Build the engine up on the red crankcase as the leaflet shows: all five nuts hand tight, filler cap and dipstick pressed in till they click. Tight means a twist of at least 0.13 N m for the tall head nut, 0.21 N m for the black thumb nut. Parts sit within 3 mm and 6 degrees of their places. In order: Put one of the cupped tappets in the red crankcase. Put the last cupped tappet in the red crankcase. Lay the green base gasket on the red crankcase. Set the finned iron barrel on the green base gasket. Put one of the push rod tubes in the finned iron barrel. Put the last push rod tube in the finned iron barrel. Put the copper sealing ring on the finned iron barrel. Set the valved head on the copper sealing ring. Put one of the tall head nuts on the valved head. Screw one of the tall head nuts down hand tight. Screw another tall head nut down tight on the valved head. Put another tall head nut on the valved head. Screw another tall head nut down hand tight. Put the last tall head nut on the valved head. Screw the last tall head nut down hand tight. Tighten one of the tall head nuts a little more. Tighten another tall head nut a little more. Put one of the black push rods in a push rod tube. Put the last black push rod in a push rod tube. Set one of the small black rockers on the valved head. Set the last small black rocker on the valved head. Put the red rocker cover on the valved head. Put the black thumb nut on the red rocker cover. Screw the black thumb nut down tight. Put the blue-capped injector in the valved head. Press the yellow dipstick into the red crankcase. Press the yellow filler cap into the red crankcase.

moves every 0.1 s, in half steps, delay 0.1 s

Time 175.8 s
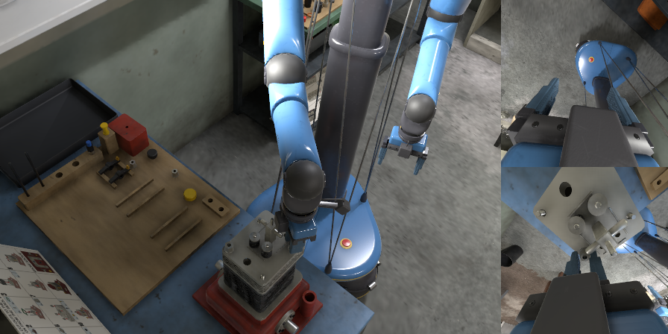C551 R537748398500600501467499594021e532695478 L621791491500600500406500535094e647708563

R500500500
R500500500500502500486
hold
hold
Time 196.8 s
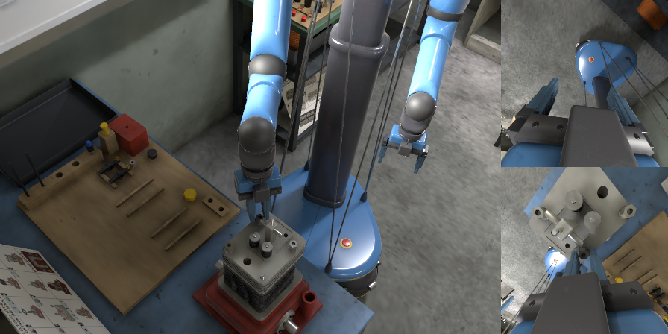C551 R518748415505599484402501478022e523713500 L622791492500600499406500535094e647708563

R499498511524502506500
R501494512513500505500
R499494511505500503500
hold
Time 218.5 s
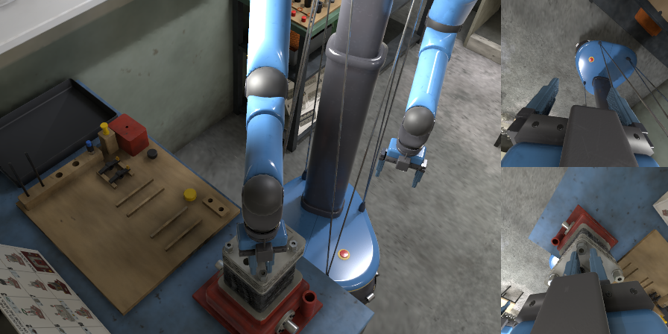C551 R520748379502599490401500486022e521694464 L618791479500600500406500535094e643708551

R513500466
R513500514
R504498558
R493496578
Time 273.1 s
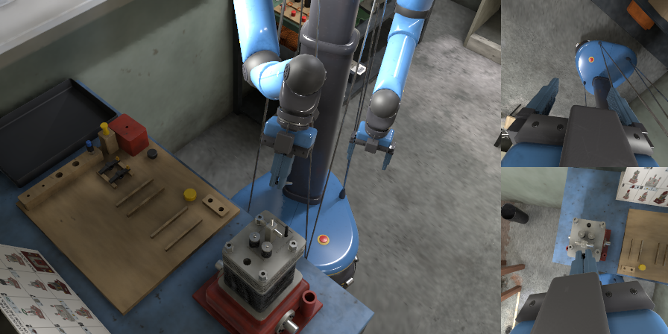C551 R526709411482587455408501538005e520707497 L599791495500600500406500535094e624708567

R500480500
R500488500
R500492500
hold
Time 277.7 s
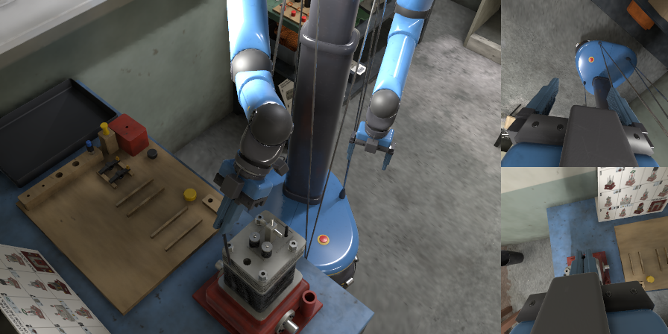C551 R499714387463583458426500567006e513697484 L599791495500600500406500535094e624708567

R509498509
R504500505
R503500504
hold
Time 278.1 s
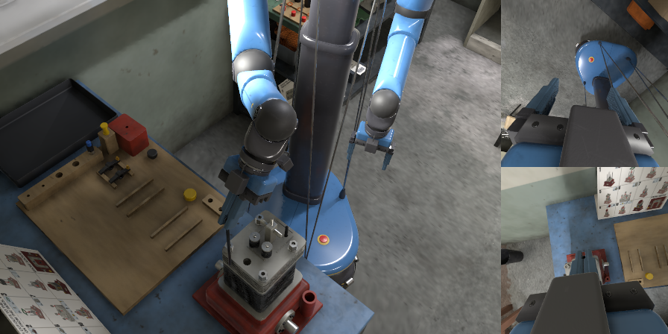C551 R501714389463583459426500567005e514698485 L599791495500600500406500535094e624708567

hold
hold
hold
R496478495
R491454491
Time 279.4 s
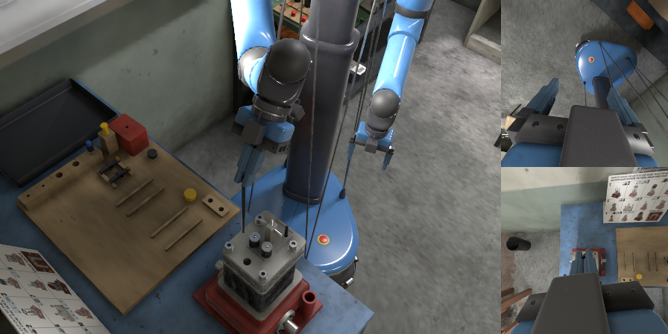C551 R511688397470581450415501553005e517695483 L599791495500600500406500535094e624708567

R565514561496478500500
R556526549500482500500
R541540535504488500500
R526548520507494499500
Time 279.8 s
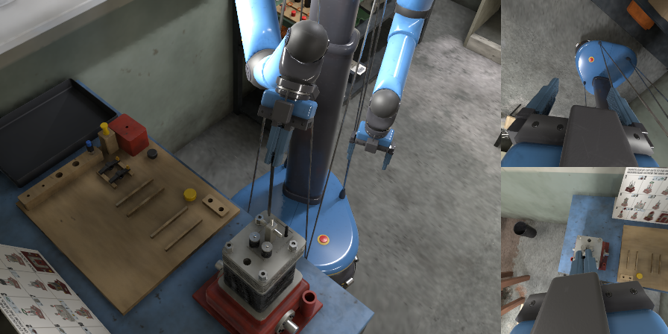C551 R525693411478580445408501539005e522705494 L599791495500600500406500535094e624708567

R512546506
R504540500503500499500
R501528498
R500516500
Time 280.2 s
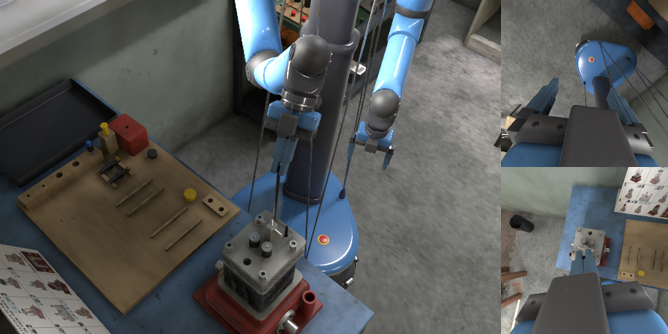C551 R526701411479582447408500538005e522708498 L599791495500600500406500535094e624708567

R500506500
R500502500
R500502500
hold
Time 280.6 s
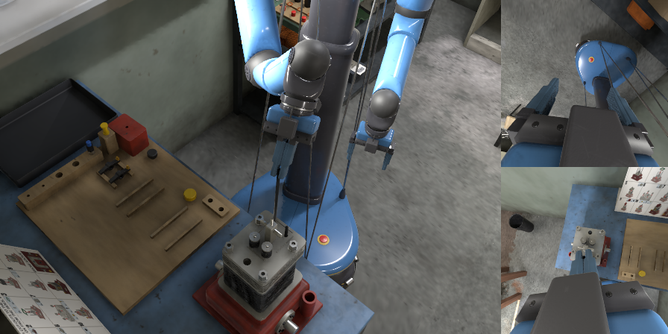C551 R526703411479582447408501538005e521709499 L599791495500600500406500535094e624708567

hold
hold
hold
R502512505502500501500
R503524506
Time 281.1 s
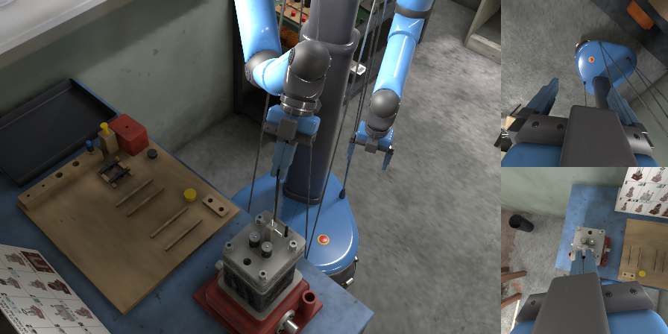C551 R526703411479582447408500538005e521709499 L599791495500600500406500535094e624708567

R501524503
R498520499500498500500
R496518498
R496518498
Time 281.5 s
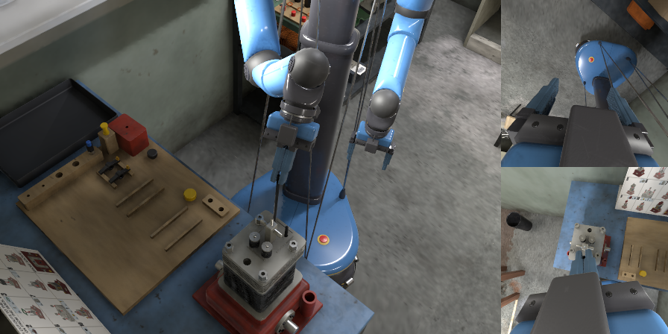C551 R526709412479582448407500537005e520711502 L599791495500600500406500535094e624708567

R499518497
R502518501
R502510501
hold
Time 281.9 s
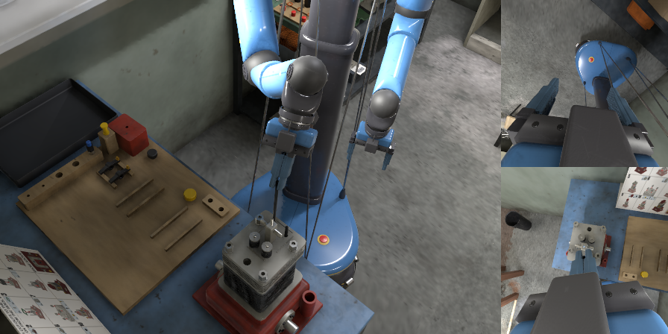C551 R526713412479582448407500537005e520712503 L599791495500600500406500535094e624708567

hold
R500528500
R500556500
R499574502
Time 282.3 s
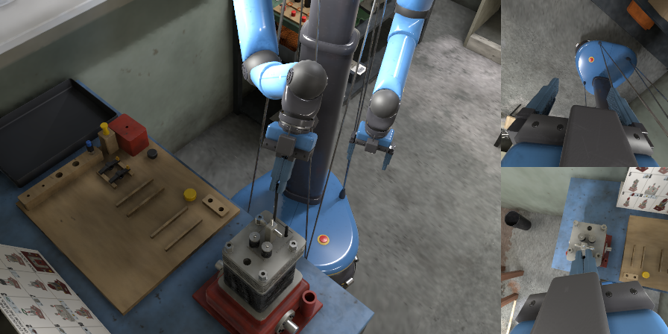C551 R526719411479582448407500537005e519714506 L599791495500600500406500535094e624708567

R501580503500500500500
R500586500
R500584500
R499570502
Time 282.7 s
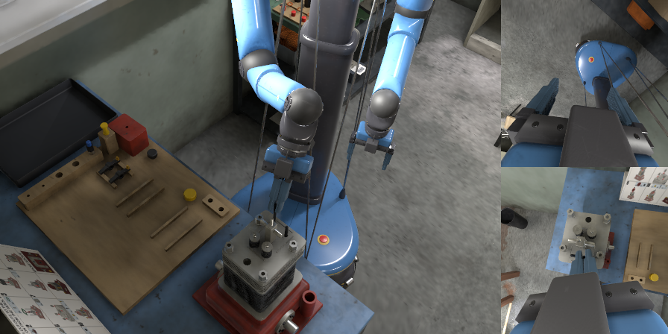C551 R526737411478583448407499538005e517718513 L599791495500600500406500535094e624708567

R500554500
R500538500
R500522500
R500510500
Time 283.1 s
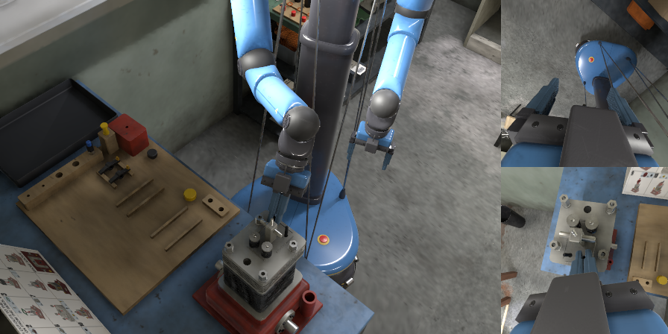C551 R527746411479582448407500538005e516719516 L599791495500600500406500535094e624708567

hold
hold
hold
R500504500502500501512
hold
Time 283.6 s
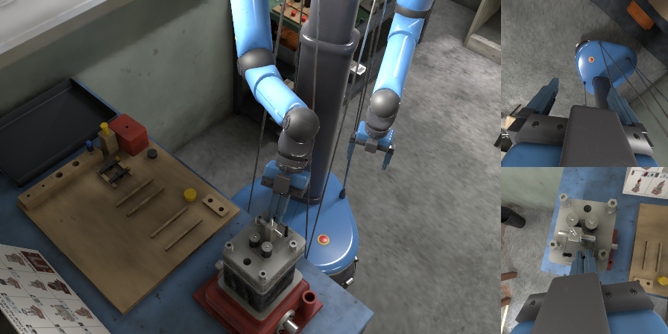C551 R527746411478582447407500538005e516719516 L599791495500600500406500535094e624708567

hold
hold
hold
R498500499
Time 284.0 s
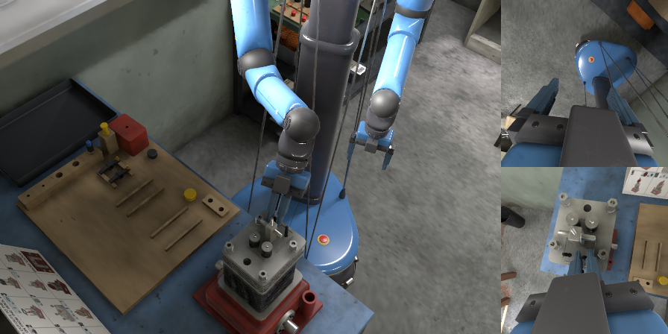C551 R527747412478582448407499538017e516719516 L599791495500600500406500535094e624708567

hold
hold
hold
R510476512
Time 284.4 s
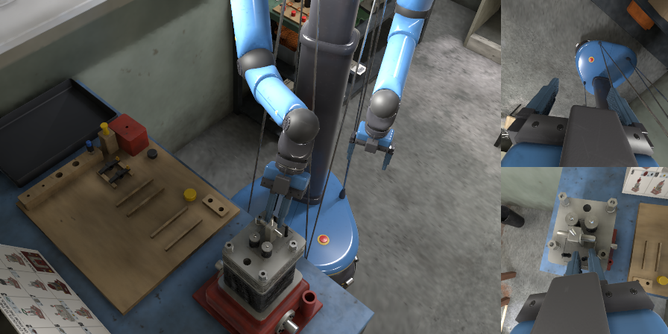C551 R526747411478583448407499538017e516719516 L599791495500600500406500535094e624708567

R512460524
R486474540501502498500
R454500555504506497500
R432518562506508497500
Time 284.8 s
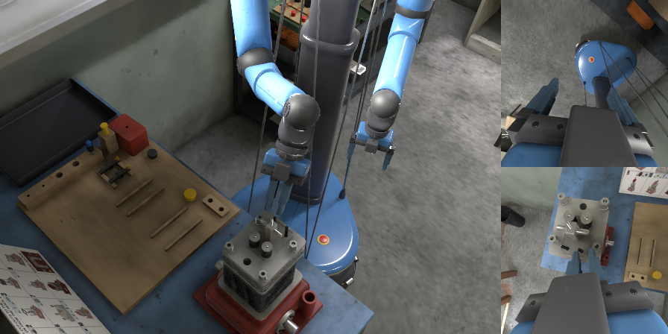C551 R523742420478583449408500539017e514721521 L599791495500600500406500535094e624708567

R422526563506506497509
R418530563506506497500
R420532562506508497500
R423532561506508497500
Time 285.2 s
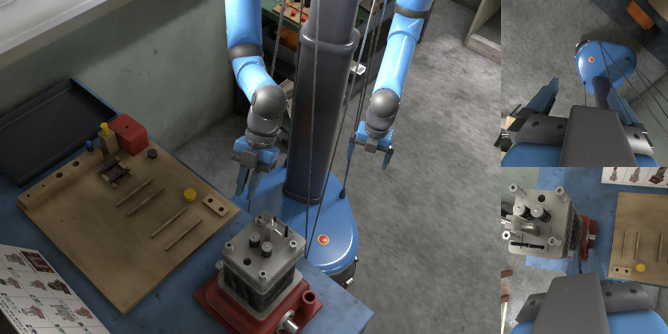C551 R505749433478586454410501544023e507725534 L599791495500600500406500535094e624708567

R422532563506508497500
R422532563506508497500
R420534562506506497500
R420536562505506498500
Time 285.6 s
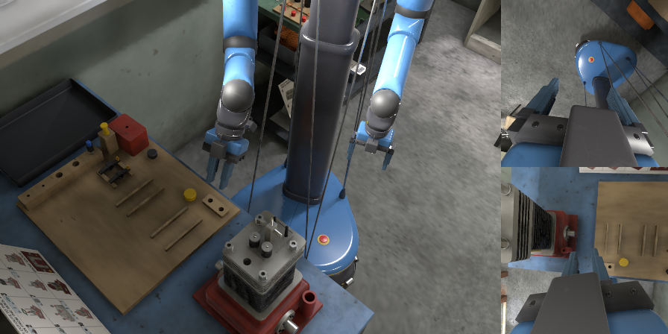C551 R490755445479589459412501548026e505727544 L599791495500600500406500535094e624708567

R423538561505508498500
R423538561506508497500
R424540560506508497500
R426542561506508497500
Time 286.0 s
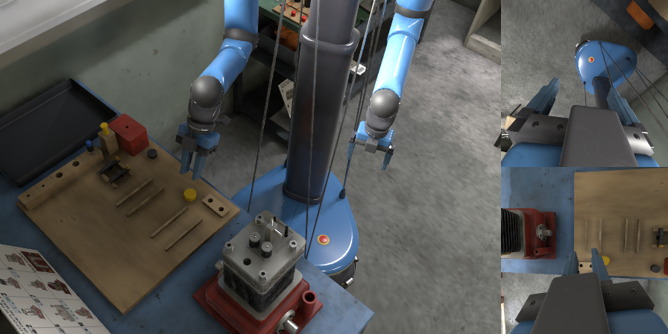C551 R472763458479591464415502552026e505727554 L599791495500600500406500535094e624708567

R426542561505506498500
R426544561505508498500
R424544560506508497500
R426546561506508497500
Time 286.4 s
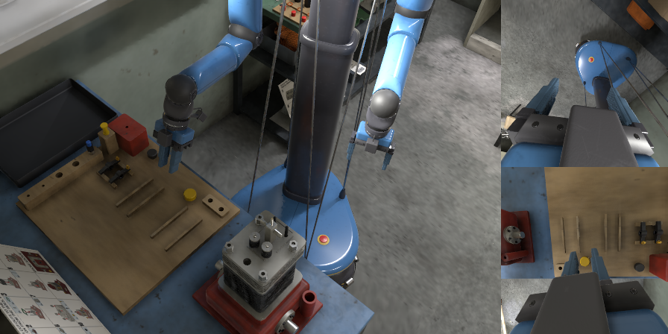C551 R456773471480593469418502557026e508727558 L599791495500600500406500535094e624708567

R427548559506508497500
R428548557508506497500
R425548558507506499500
R425548558505508498500
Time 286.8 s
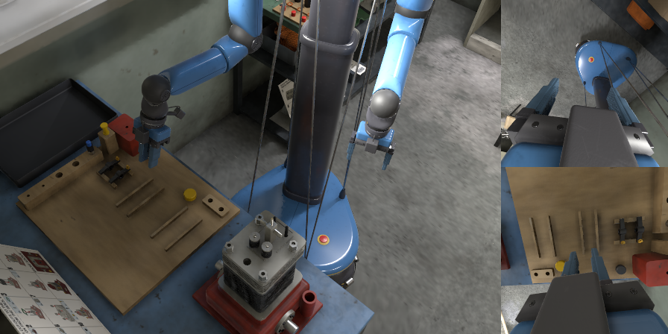C551 R437785486481595475421501562026e508727554 L599791495500600500406500535094e624708567

R428548557506508497500
R430550556508508497500
R436550550507506499500
R456546533505504498500
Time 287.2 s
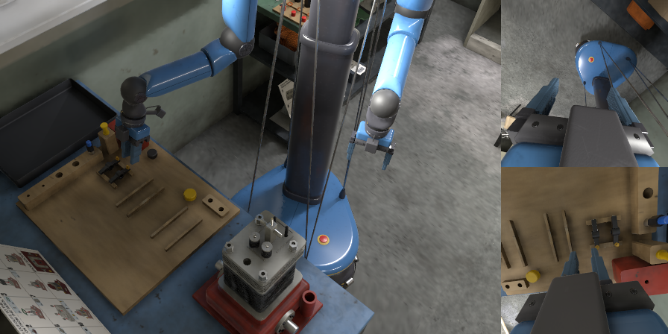C551 R422796497483596480425500566026e500727549 L599791495500600500406500535094e624708567

R478542516
R493530505
R498516499
R501508498
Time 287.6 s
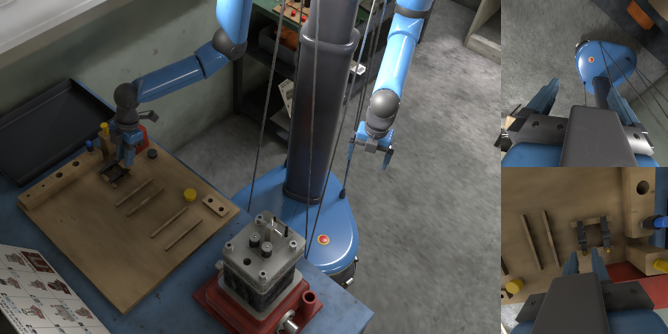C551 R419803500483597481425500566026e497727547 L599791495500600500406500535094e624708567

R500504500
R500502500
hold
hold
R500500500
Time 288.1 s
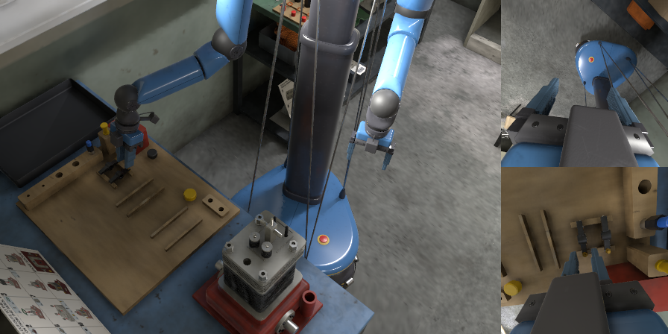C551 R419804499483597481425500566026e497727547 L599791495500600500406500535094e624708567

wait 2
R500518500
R500534500499500502500
R501536498
R501530498
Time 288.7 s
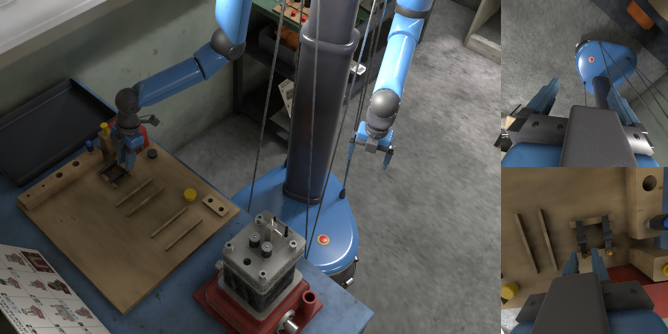C551 R419809499482597481425499566026e496726546 L599791495500600500406500535094e624708567

R500518500
hold
hold
R500498500500502500473
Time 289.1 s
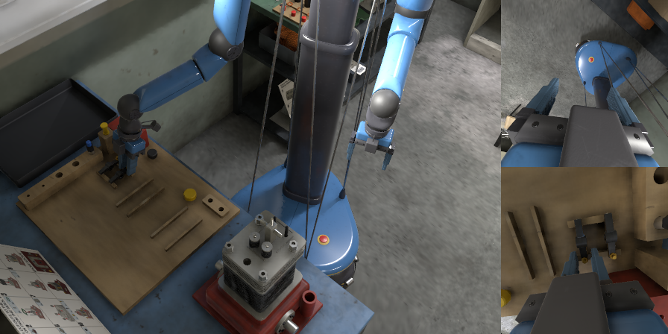C551 R419812499482596481425499566026e495726546 L599791495500600500406500535094e624708567

hold
hold
hold
hold
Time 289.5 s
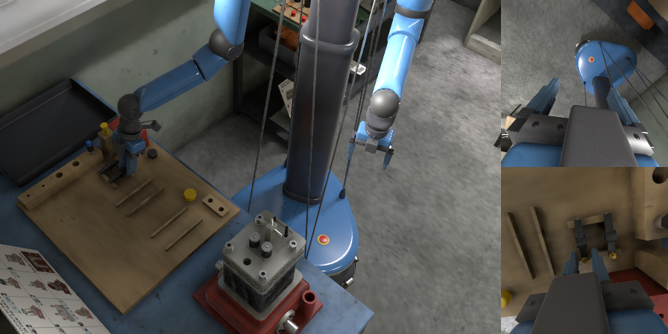C551 R419812499482597481426499567021e495726546 L599791495500600500406500535094e624708567

hold
hold
hold
R505476496
R512450490
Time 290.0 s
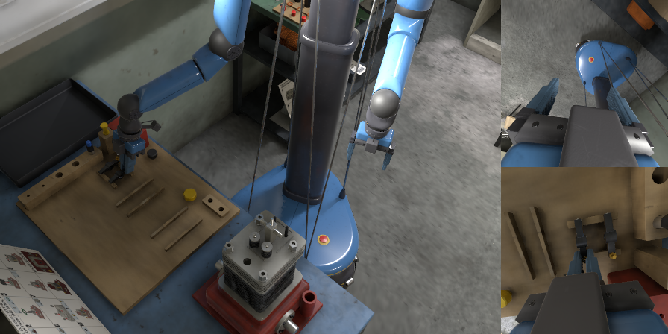C551 R419811499482597481426499567011e496727546 L599791495500600500406500535094e624708567

R529438474
R548436460
R560436450
R564436446
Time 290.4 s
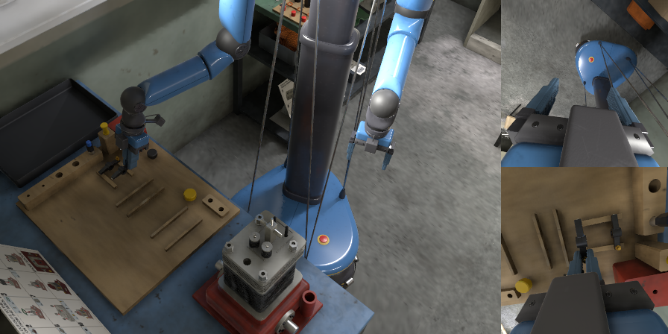C551 R425800494482597481426499567011e501727549 L599791495500600500406500535094e624708567

R563438445
R563438443
R565436444
R565436444
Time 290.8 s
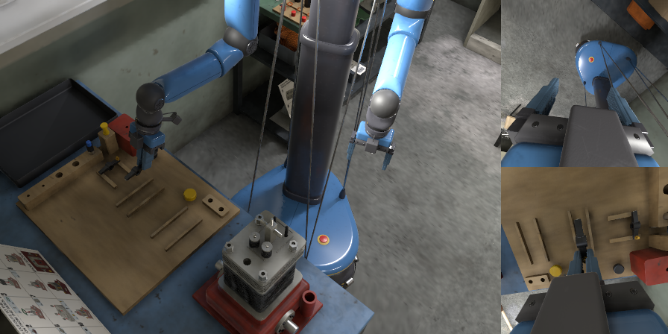C551 R441784481481596481426499567011e505727552 L599791495500600500406500535094e624708567

R565436444
R564436441
R563436443
R563436443
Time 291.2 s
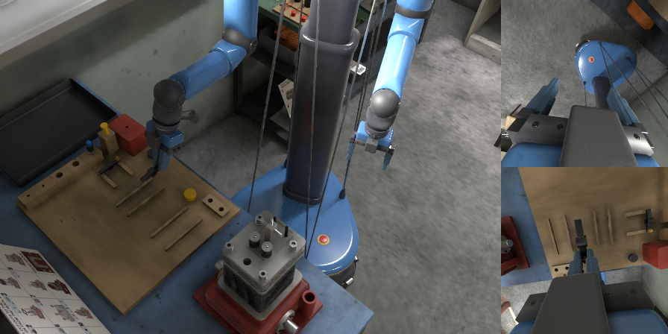C551 R456770469481596481426499567011e504727549 L599791495500600500406500535094e624708567

R564436441
R566436442
R566436442
R564436441
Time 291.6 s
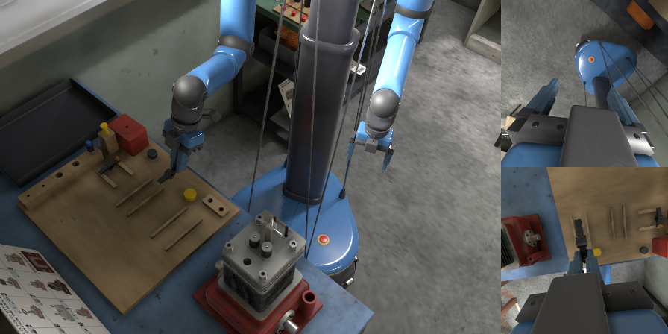C551 R469758459482596481426499567011e502727542 L599791495500600500406500535094e624708567

R564436441498500499500
R564436441494500499500
R567438440490498502500
R568440438488498501500
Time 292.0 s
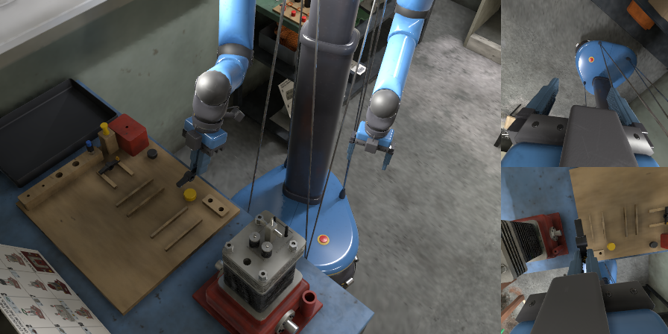C551 R483744446482596479426501567011e502724529 L599791495500600500406500535094e624708567

R568440438487498500500
R568442438486498502500
R569444437488498501500
R570446435489498499500
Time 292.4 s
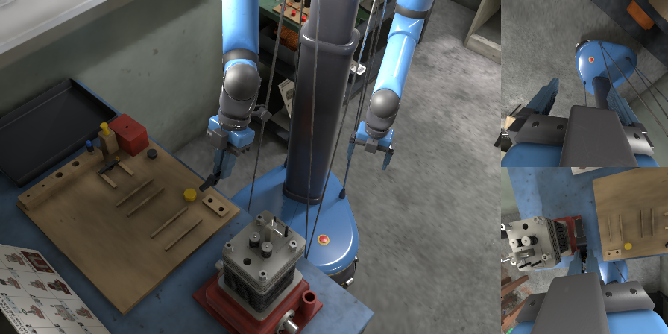C551 R500729431481593469425507566011e508719513 L599791495500600500406500535094e624708567

R572452436492498498500
R573458437495498497500
R576466436502500496500
R578480437506500497500
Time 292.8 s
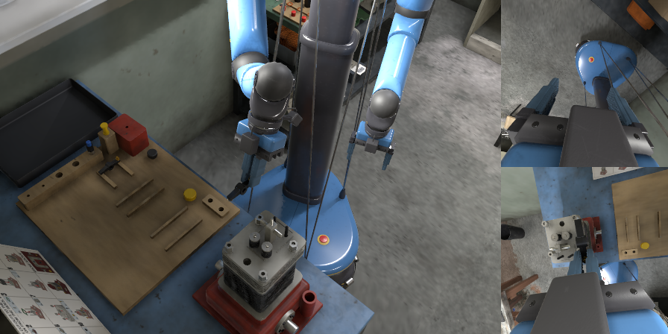C551 R515720419482592465425510565011e513713503 L599791495500600500406500535094e624708567

R573512441510500498500
R566544446511502501500
R558566453511502501500
R546574463512502499500
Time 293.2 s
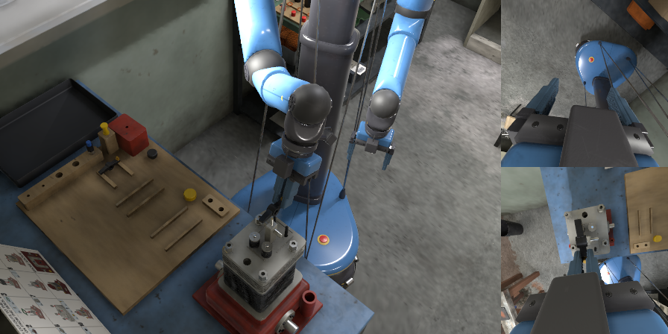C551 R533724405482595473426505567011e523701490 L599791495500600500406500535094e624708567

R526566480510502498500
R510552494507502499500
R498534504
R495518504
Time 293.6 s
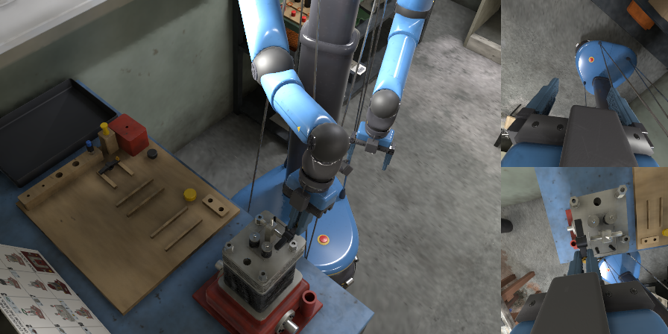C551 R538738401482596481427500568011e525698487 L599791495500600500406500535094e624708567

R496510503
R499506502
hold
hold
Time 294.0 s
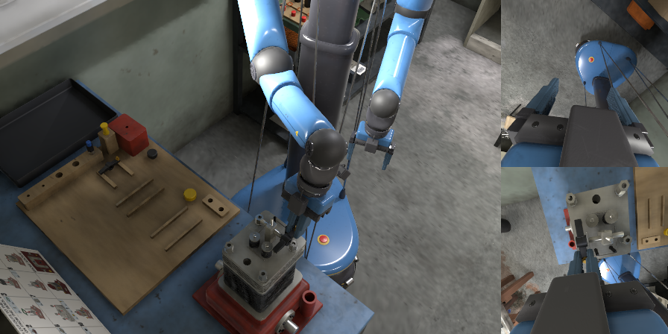C551 R537740401482596480427500568011e525698488 L599791495500600500406500535094e624708567

R499500502
hold
hold
hold
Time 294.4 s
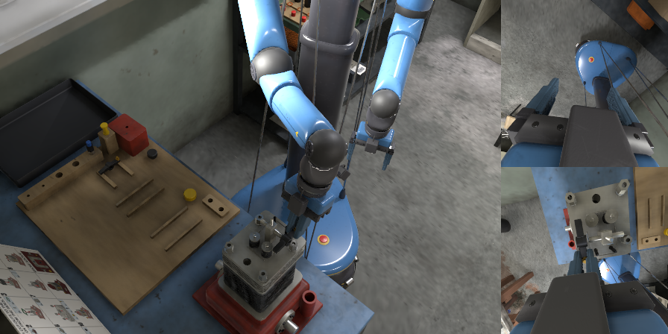C551 R537740402482596480427500568011e524699488 L599791495500600500406500535094e624708567

hold
hold
R500496500503498499500
R499496502
R495498504
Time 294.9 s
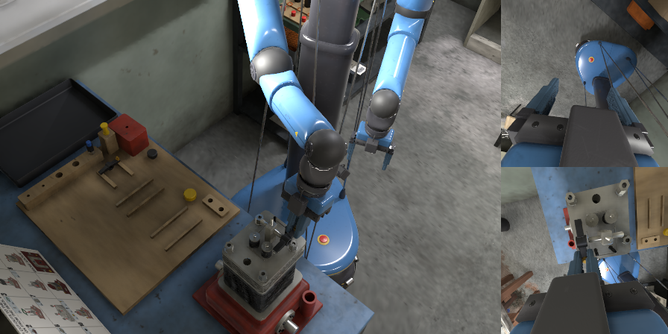C551 R537740402483597481426500567011e524698488 L599791495500600500406500535094e624708567

R494500508
R493498510
R490498511
R486500513
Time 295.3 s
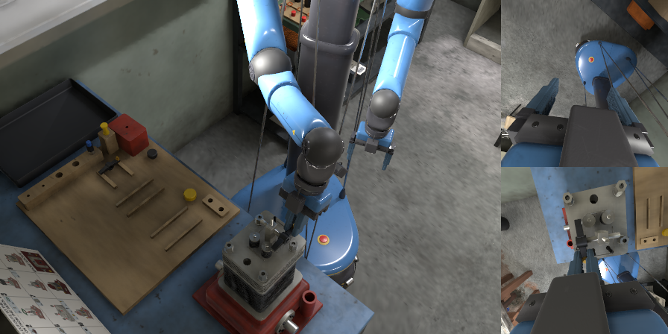C551 R536740403483597481426500567011e524699489 L599791495500600500406500535094e624708567

R485498515
R486498513
R491498509
R495498504
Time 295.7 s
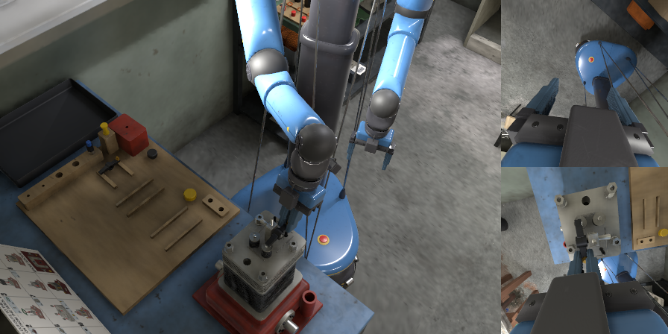C551 R533740406483597482426500567011e522702491 L599791495500600500406500535094e624708567

hold
R499498502
hold
hold
R499498502500500500510
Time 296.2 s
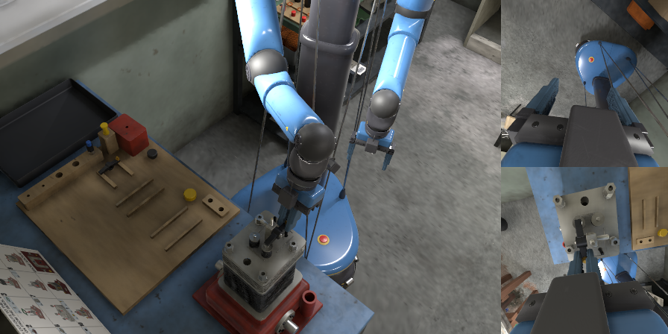C551 R533740406483597482426500567011e522702491 L599791495500600500406500535094e624708567

R499498502500500500507
hold
hold
hold
hold
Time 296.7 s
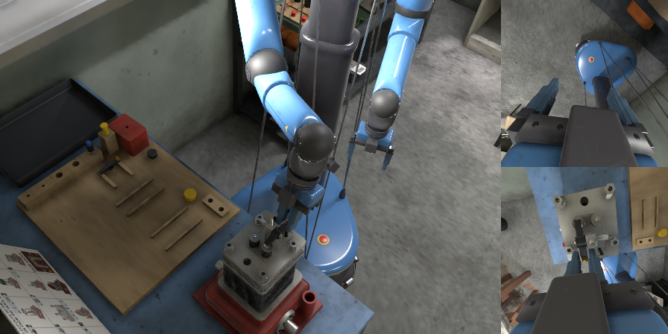C551 R533740406483597482426500567018e522703491 L599791495500600500406500535094e624708567

hold
hold
R506476505
R504452513500500500509
R482458531
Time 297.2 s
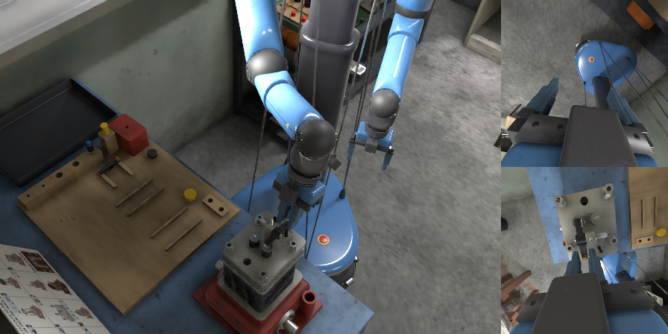C551 R533736407483597481426500567018e522702491 L599791495500600500406500535094e624708567

R452482549
R430504561
R421518565
R420530567
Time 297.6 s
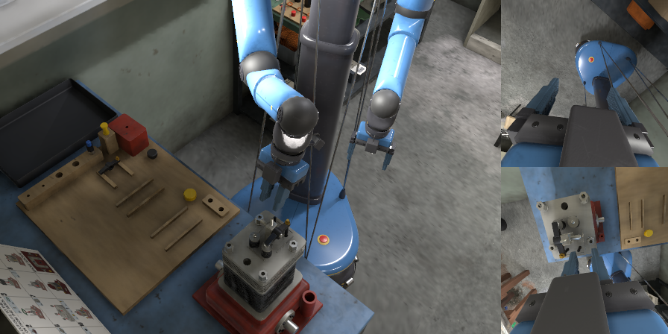C551 R520734419483597481426500567027e515711501 L599791495500600500406500535094e624708567

R423536566
R424538564
R424540564
R427542563502502501500
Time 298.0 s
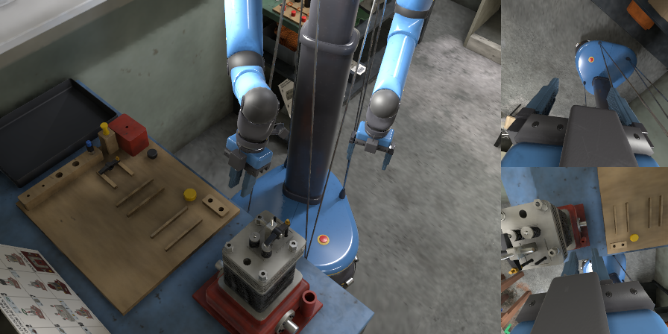C551 R505741431483597481426500567027e509718512 L599791495500600500406500535094e624708567

R427542563
R425542562
R425542562
R428542562499502502500
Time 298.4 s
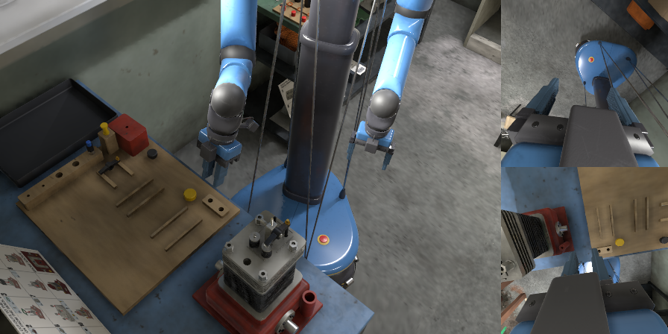C551 R486751446483597482426500568027e503725531 L599791495500600500406500535094e624708567

R428542562
R428542562
R428544562
R428544562
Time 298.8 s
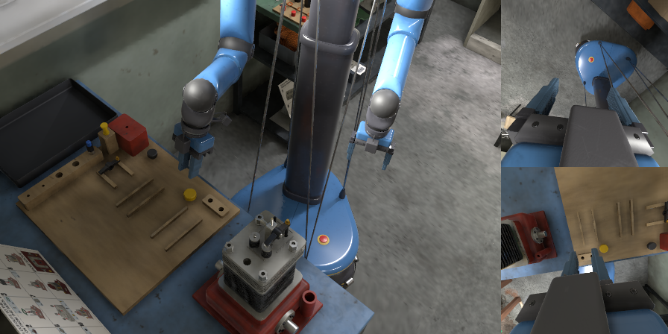C551 R470761460483597481427500568027e502727544 L599791495500600500406500535094e624708567

R425544562
R426544561
R428544562
R428544562
